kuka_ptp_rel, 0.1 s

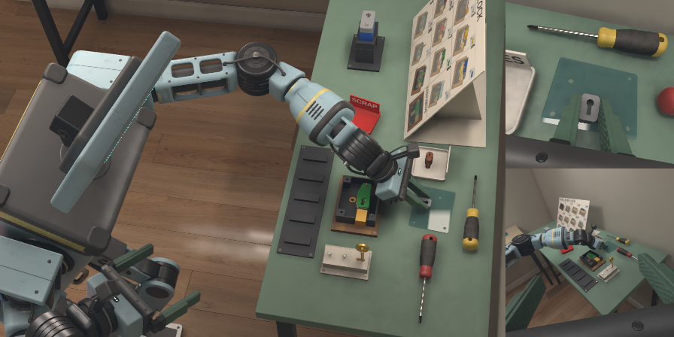R joints 104 63 -5 119 -67 79 9, 403 -263 1255, 54 79 -29, 82 -57 -1, 110. L joints 122 28 -98 66 -120 47 48, 793 211 860, 71 -5 -70, -7 -100 0, 21. Torso joints 323. Base. Camera 765 -792 2355, -20 55 -81, 97 22 -9

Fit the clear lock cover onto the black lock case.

L: PTP_REL {A1 0.44, A2 0.26, A3 0.18, A4 0.58, A5 0.16, A6 0.56, A7 -0.01}
L: GRIP(0.0)
